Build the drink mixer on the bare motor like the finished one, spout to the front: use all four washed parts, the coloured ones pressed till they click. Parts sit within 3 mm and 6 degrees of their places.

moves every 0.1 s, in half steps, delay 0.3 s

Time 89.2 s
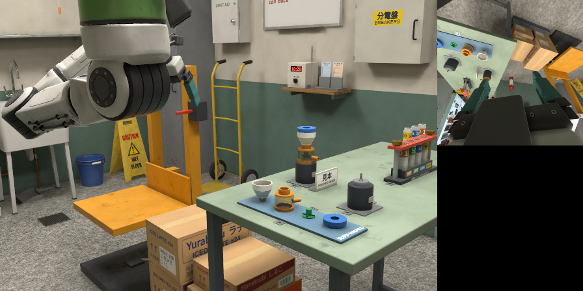C513 R471537542527587541409509541094e389533502

hold
R508502505498496498500e498490502
R521506510496488496500e501474510
R540512518493476491500e506456521
R556518525489464485500e525454535
R567524533484452480500e545476551
R575526537482446478500e565500560
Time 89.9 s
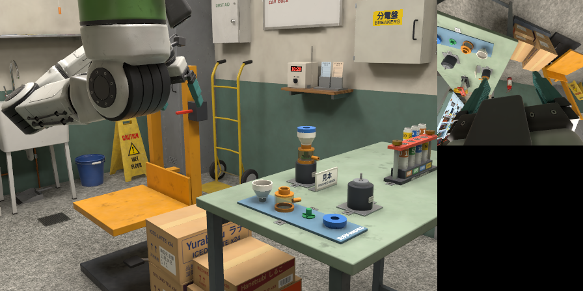C513 R474538543526587541407512535094e390530503

R579526538482444476500e573510559
R579528536482444476500
R579530534482442476500
R582528530482442476500
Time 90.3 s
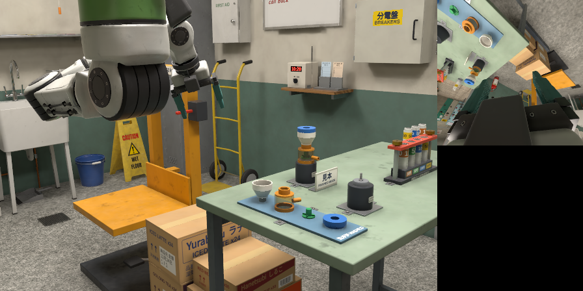C513 R489543551525589539404527499094e398525512

R582530526484442476500
R582532524484444476500
R583534516482444476500
R583536510482444476500
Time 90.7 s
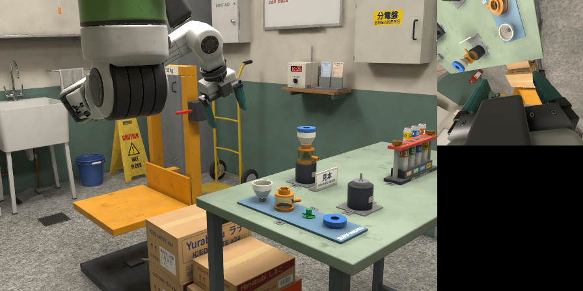C513 R506549557524590537420540456094e415529523

R584538500482442476500e577528515
R581540490482442476460
R575542473482444478460
R567544456482444478460
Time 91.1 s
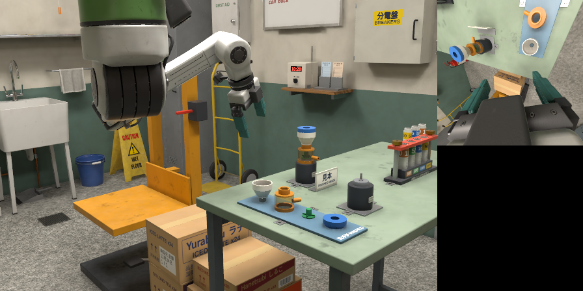C513 R524557561524590535452543423094e432535529

R556540441482442476500
R543538430482442476460e538552484
R532538423482442476460e523534488
R526536418482444476465e517520492
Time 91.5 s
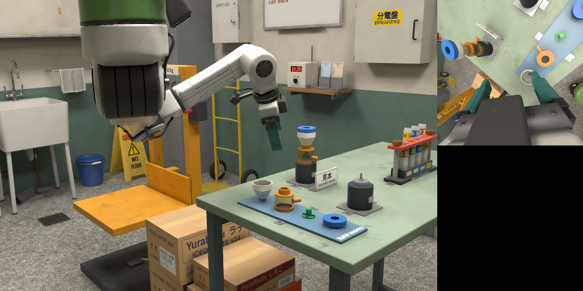C513 R539566554524591533495535407084e447543530

R524538420482444476500e515526489
R524542422480442476500e522540480
R525550428482446478500e522538482
R524554436484454482500e520540478
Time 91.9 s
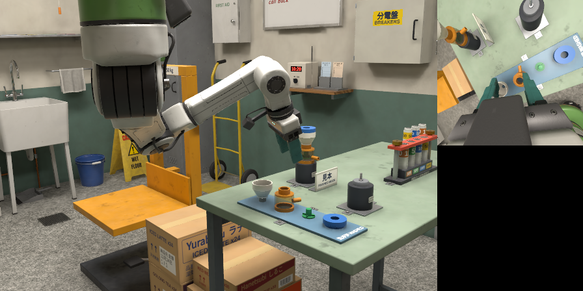C513 R546574538527591532539520410048e453552527

R521554454489470487500e516542475
R516550475495486493500e508536477
R513540493e503522486
R508528501
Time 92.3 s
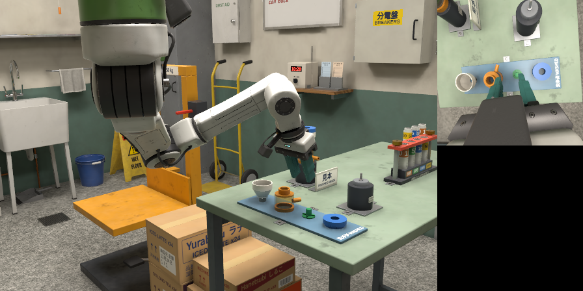C513 R551585523529591531571502429036e458560523

R504516502500500500500
R502508502
R502504502
R500502502
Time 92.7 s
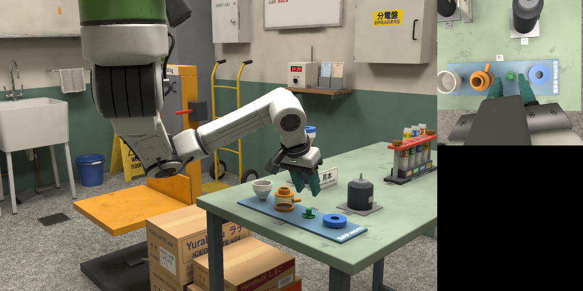C513 R553593522529591531573500432036e459565519

hold
hold
R500502500
R504512504
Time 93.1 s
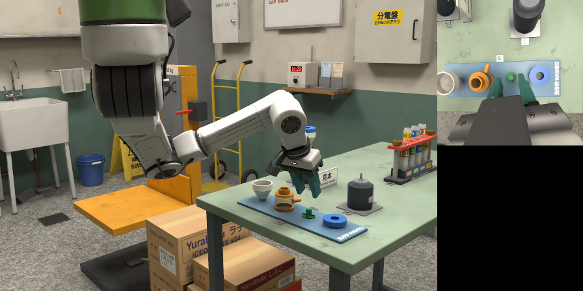C513 R554594522529590531573500432036e459566519

R505526507500498500500
R505538509
R505546509
R503540506
R502530502500500498488
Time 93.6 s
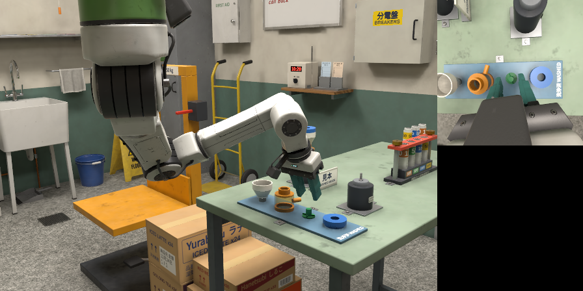C513 R554596523529591531573500432036e459567518

R502518502
R500512500
hold
hold
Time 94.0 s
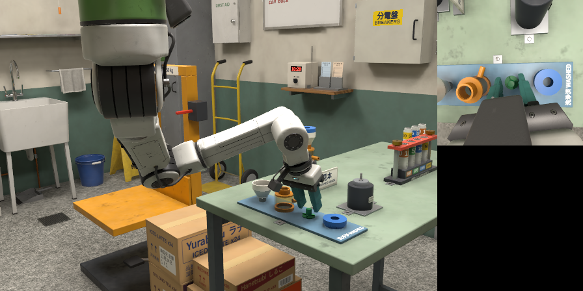C513 R555605524529590531574500432036e457571515

hold
hold
hold
hold
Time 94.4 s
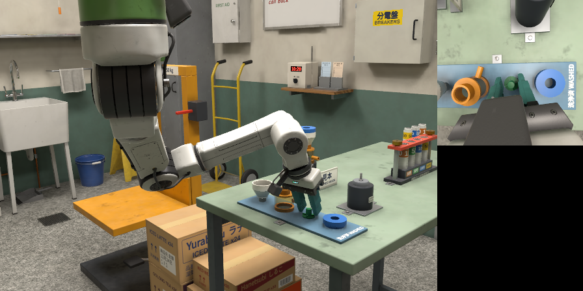C513 R555606524529590531574499433030e457572515

R500500500500500500476
hold
hold
hold
hold
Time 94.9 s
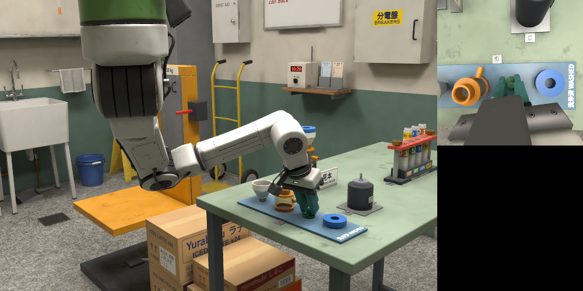C513 R555606524529590531574500433015e457572515

hold
R500484498e505486511
R500466498
R502442500
R506426503500504500500
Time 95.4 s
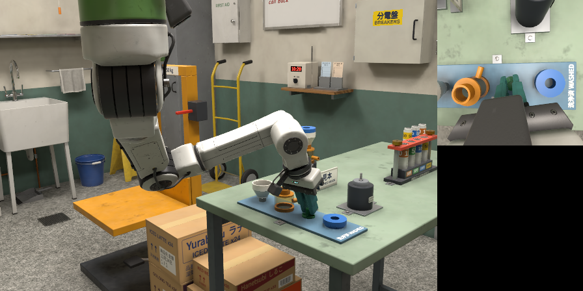C513 R555606524529590531574499433014e457572515

R517418508500510502500
R533420513500514500500
R552434519500516500500e545446528
R566450526500518500500e554448523
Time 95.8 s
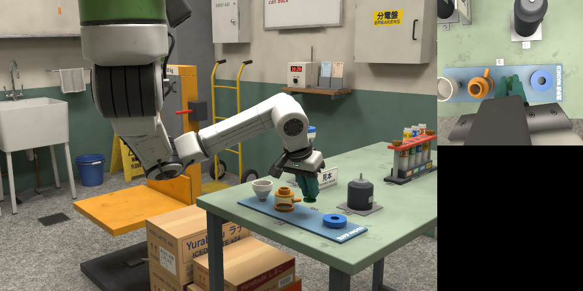C513 R556593525530590531572500431014e459566519

R583468536500518500500e563454516
R593480539500520498500e568462507
R593488539502520498500e568464501
R587492536502518498500e565468496
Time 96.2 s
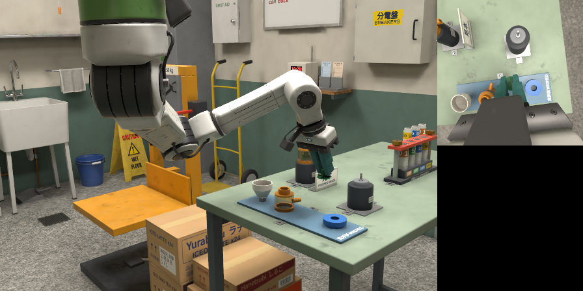C513 R568581529533591527564500423014e469555525

R573498531500514498500
R558502526500512498500
R540506520502508498500
R525510510502504500500
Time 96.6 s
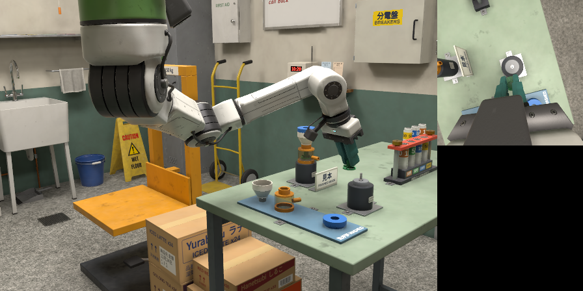C513 R587578537536591522552500415014e484547525

R512510505500502500500
R504508502
R500506502
R500504500
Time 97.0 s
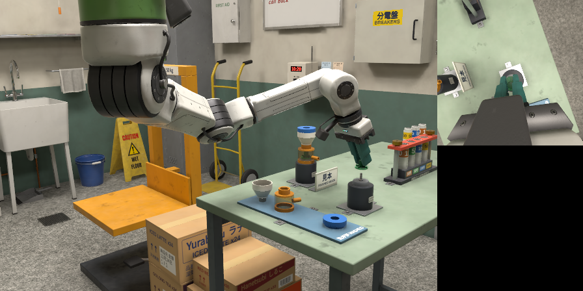C513 R595580541537590521548500412014e492545523

hold
hold
hold
R498504498
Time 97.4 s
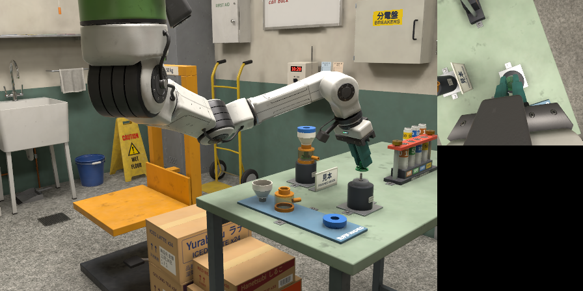C513 R595581541538590520548500412014e492545523

R496508496
R496508496
R496504498
R498502500
R500502500
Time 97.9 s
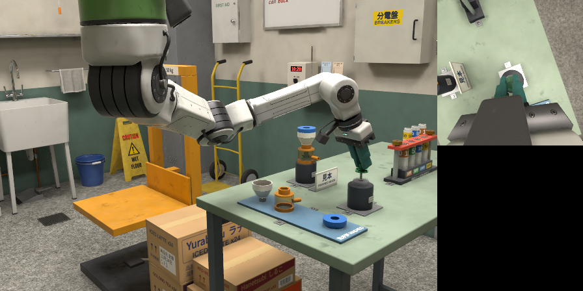C513 R595582540538590520548500412014e492546523

R500506500
R500510498
R500516500
R500518500
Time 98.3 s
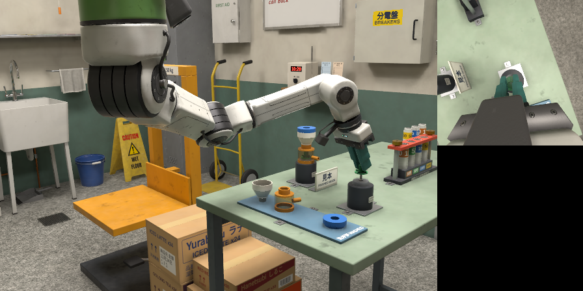C513 R594583540538590520548500412014e491547523

R498522500
R498524498
R498524498
R498530498
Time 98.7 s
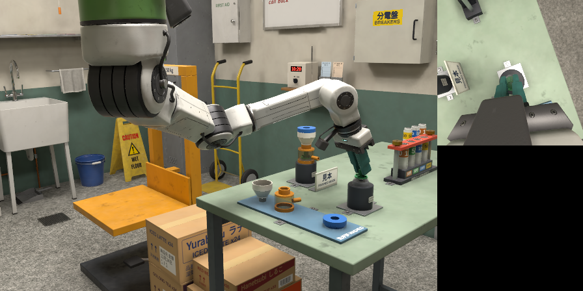C513 R594586540538590520548500412014e491548522

R498532498
hold
hold
R498520498e502498500
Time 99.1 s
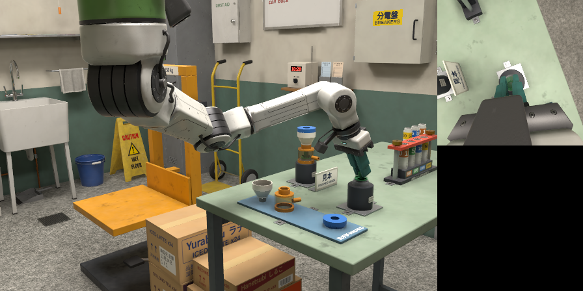C513 R594587540539590521548500412014e490550522

R500510500
R500502500
R500498500500500502500
R500496498
hold
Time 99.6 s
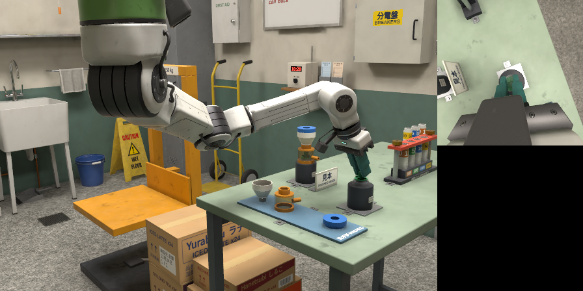C513 R594587540538590521548500412014e490549522

hold
R500498500500500500510
R500500500500500500514
hold
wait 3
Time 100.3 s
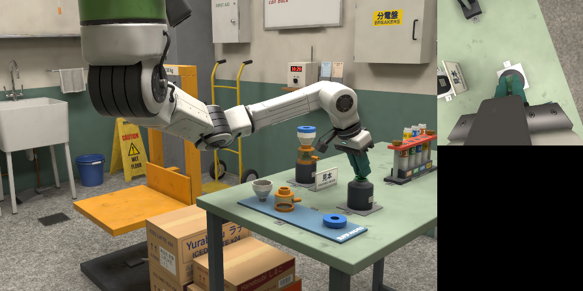C513 R594587540538590520548500412014e491549522

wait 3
R496488500500500500526
R494476499500498500500
R484470500500490500500
R470476499500482500500
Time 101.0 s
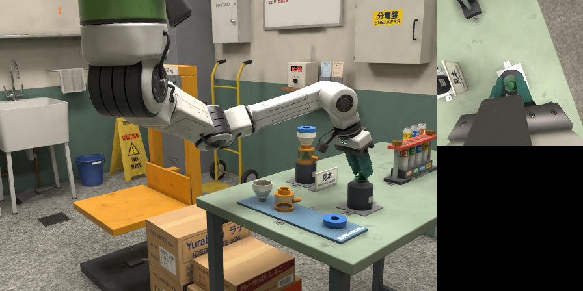C513 R594587540538590521548500412028e491549522

R454484500500476500500
R442490500500470500500
R436496498500466500500e459510508
R432500497500464502500
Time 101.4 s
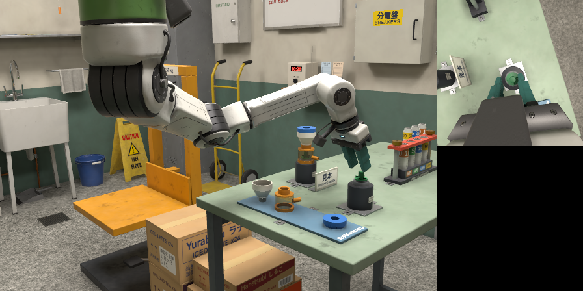C513 R591582540537590523553500416038e489547523

R432504499500464502500
R432506499500466500500
R432506499500466500500
R432504499500464502500
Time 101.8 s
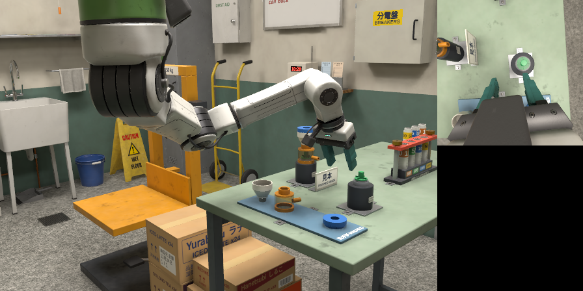C513 R578581540530590531572500431054e480550525

R434506498500464502500e468514499
R434506498500466500500e464510501
R432506497500466500500e461496506
R434508498500466500500e461482512
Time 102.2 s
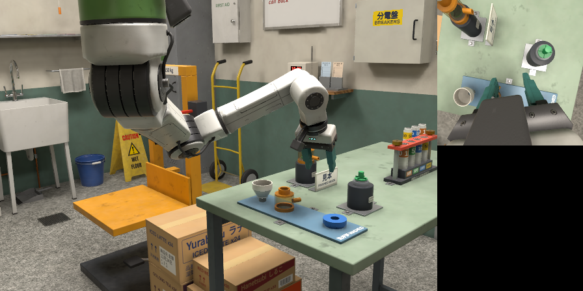C513 R563582540521590538587500451054e472555524

R442512498500468502500e464476515
R450514497498474502500e471480511
R462514498498480500500e477486506
R474516498500486500500e486492503
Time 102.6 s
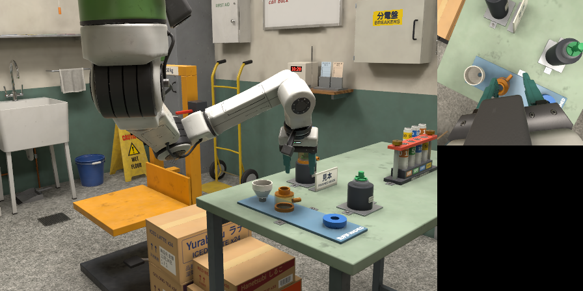C513 R549584539511590542597500475054e463554525

R486516499500490500500e492492503
R494514499e496492504
R498510502e497486506
R500506500e499484506
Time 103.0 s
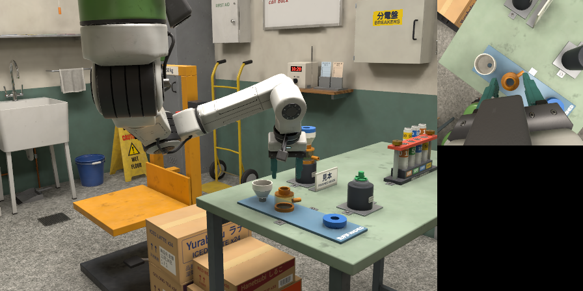C513 R541587539505590543600500490054e458551527

hold
R500500500500500500500
hold
hold
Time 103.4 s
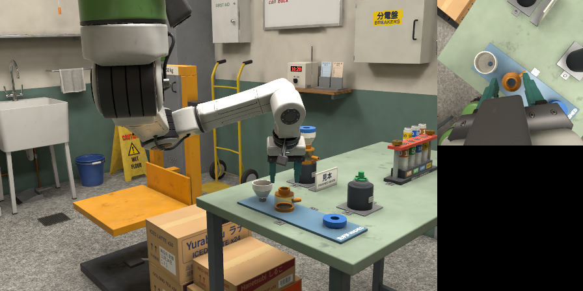C513 R540590539503590543600500493054e457549528

R500512498
R500524498
R502528498
R500524500500500500487
R500518500
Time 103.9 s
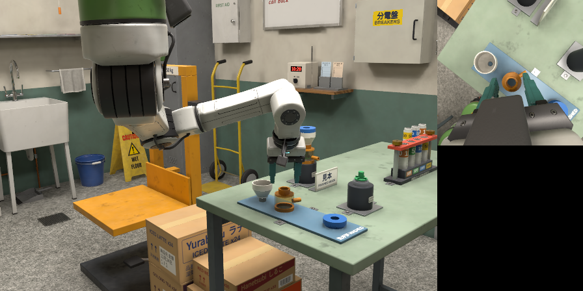C513 R540591539503590543600500493054e457549528

R500510500
R500504498
hold
R500500500
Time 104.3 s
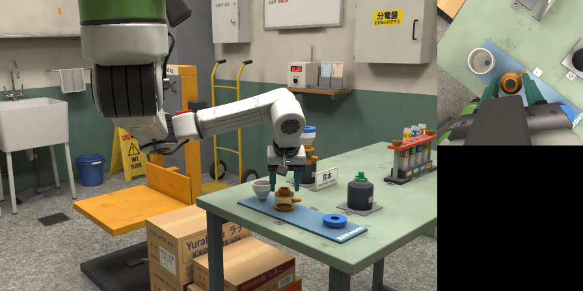C513 R540596539503590543600500493054e457552527

R500500500500500500460
hold
hold
hold
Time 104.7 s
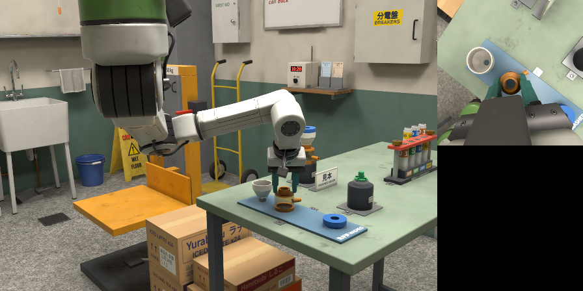C513 R540597539503590543600500493041e457553527

R500498500
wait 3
R500484500
R500464500e505474513
R502440500500506500500e506440525
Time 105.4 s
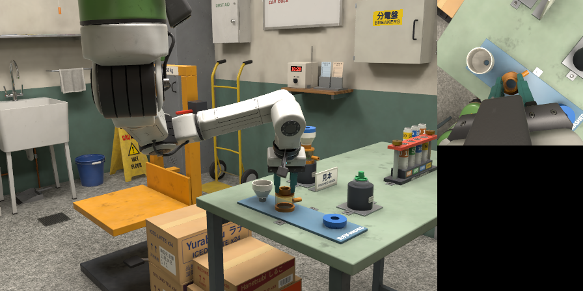C513 R540597539503590543600500493031e457553527

R506424501500512500500e503410532
R516424500500522500500e503408528
R526436499500532500500e502432518
R538448502500536500500
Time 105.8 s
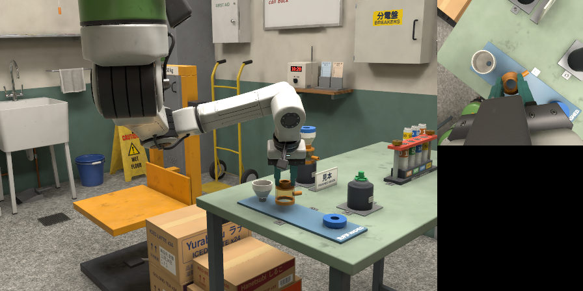C513 R540590539504590543600500491031e457547529

R546456502500536500500
R554468501500538500500
R560476502500538500500
R564484502500538500500
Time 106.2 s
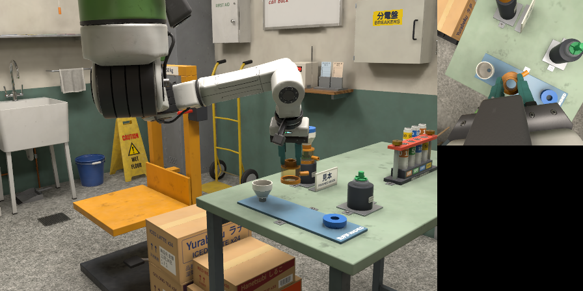C513 R546576539513590541596500471031e458531534

R566490500500538500500
R566492500500536498500
R566494502500536498500
R566494500500538500500
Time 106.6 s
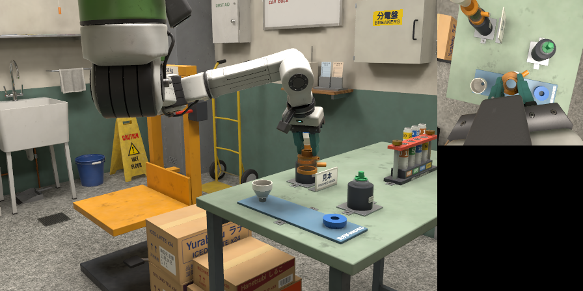C513 R558570539523590536584501446031e464528534

R566494500500538500500
R564494500500536498500
R562496500500536498500
R560498500500534500500
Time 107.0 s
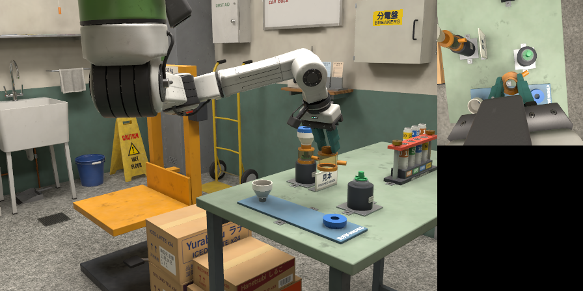C513 R572569540532591528566500425031e473528533

R554500499500532500500
R544502500500526498500
R534504501500520498500
R524508500502512500500
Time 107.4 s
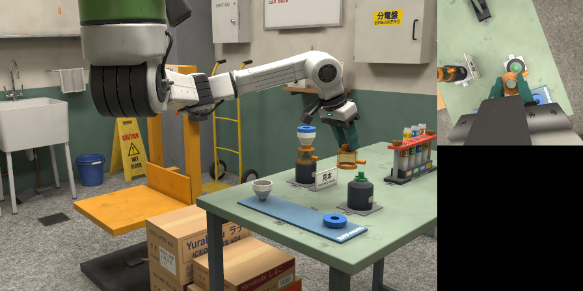C513 R586568540538591519544500410031e482528531

R514512499502508500500
R506510499500504500500
R502506500
R500502500
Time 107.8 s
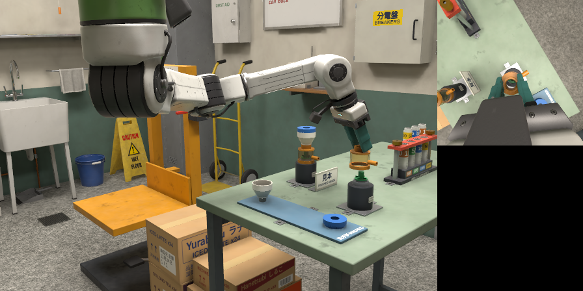C513 R594570540541590513530500405031e488529529

hold
hold
hold
R498506498
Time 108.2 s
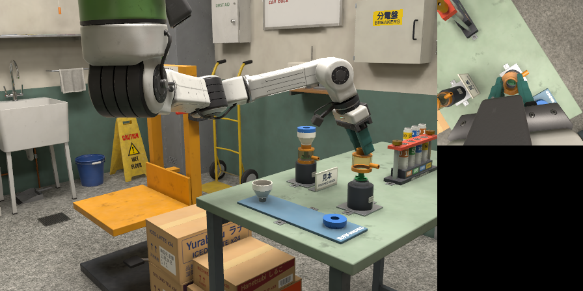C513 R595571540541590512528500404031e489530529

R498514498500498500500
R498522498
R500526500e496506500
R500524500e498504500
R500520500e498510498
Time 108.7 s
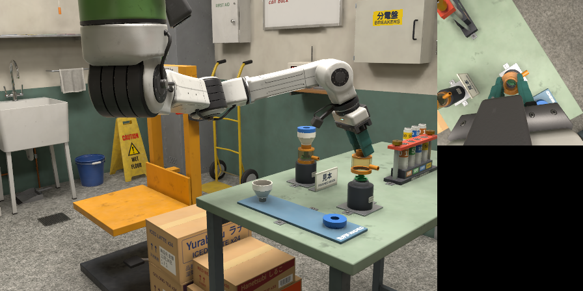C513 R594573540541590512529500404031e488531529

R498520500
R498520500
R498520500
R500518500
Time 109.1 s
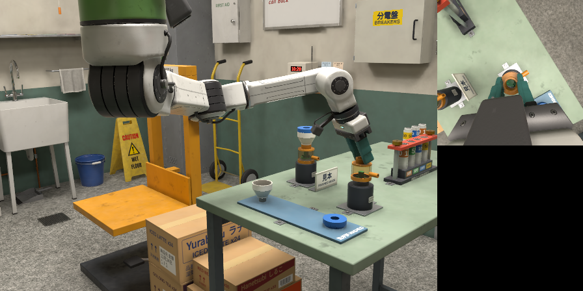C513 R594578540541590512529500404031e488533528

R498520500
R498526500
hold
hold
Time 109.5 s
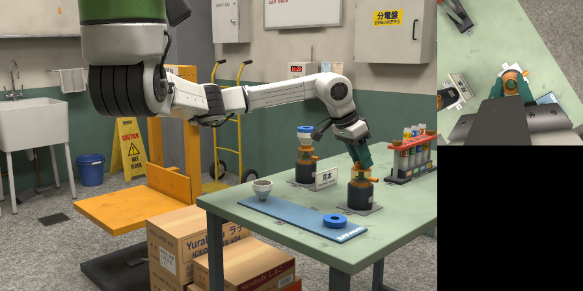C513 R594581540542590513529500404031e488535528

hold
R498516498
R498508498
R498502498
R498496500
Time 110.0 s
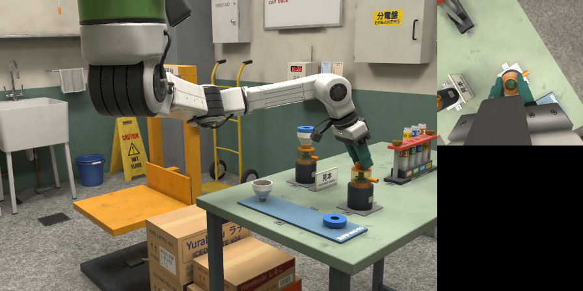C513 R594581540542590513529500404031e487536528

hold
hold
R500498498500500500510
R500498498500500500514
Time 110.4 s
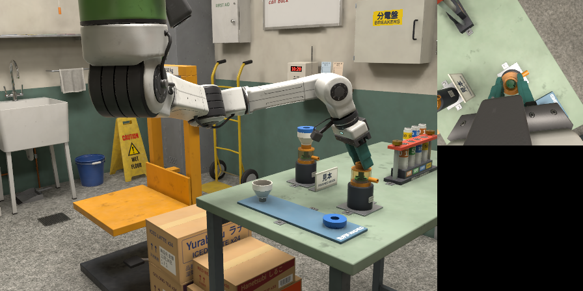C513 R594581540541590513529500404031e488535528

hold
R498500500
R498500500
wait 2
R498486500500500500535
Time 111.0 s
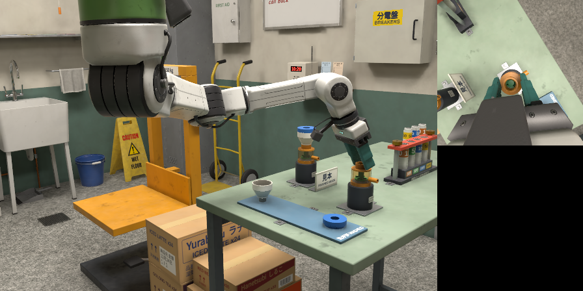C513 R594581540541590513529500404045e488535528

R492474501500498500500
R473472507500494500500
R453478512500490500500e456488516
R426492517500484500500e432494520
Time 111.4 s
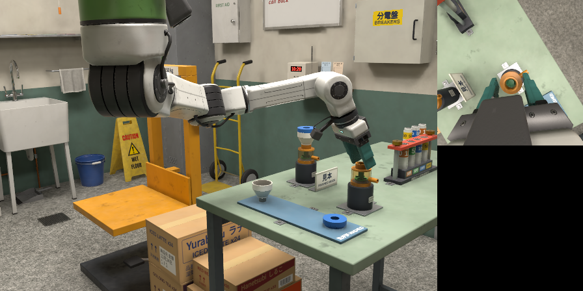C513 R594579540541590513529500404058e488535528

R404504521500478500500
R391514524500476500500
R391516524500476500500
R389520523500476502500
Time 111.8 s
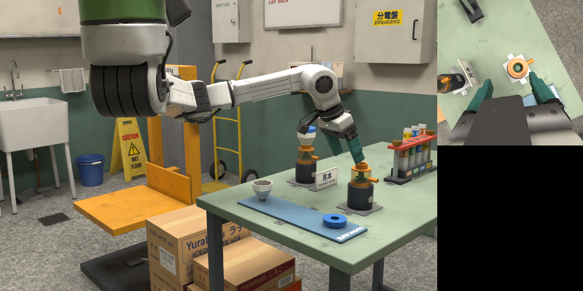C513 R582576543540590517538500408080e479533531

R389518524498476502500e404514495
R389518524498476500500e403512489
R391518524500476500500
R399522522500478500500
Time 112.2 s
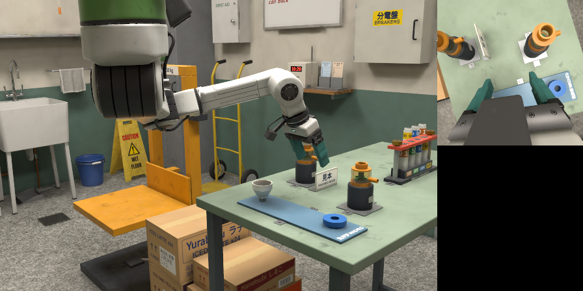C513 R559580548536590524554500416080e458538532

R412524520500480502500
R432524516500484502500
R453524510500488500500
R473524505500492500500
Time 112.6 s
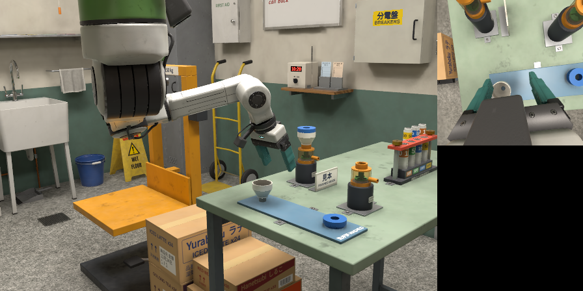C513 R536584553533590529567500426080e438541528

R488518503e492504495
R498512500e498498500
R500506500
R500504500
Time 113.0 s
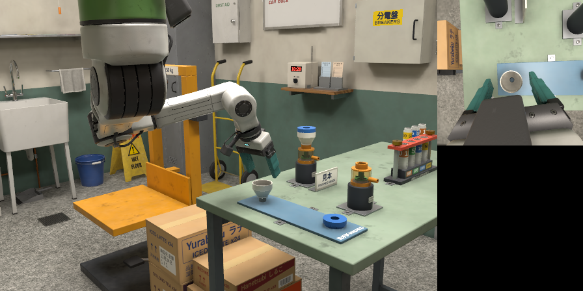C513 R528589555530590532573500432080e429545524

hold
hold
hold
R500514500
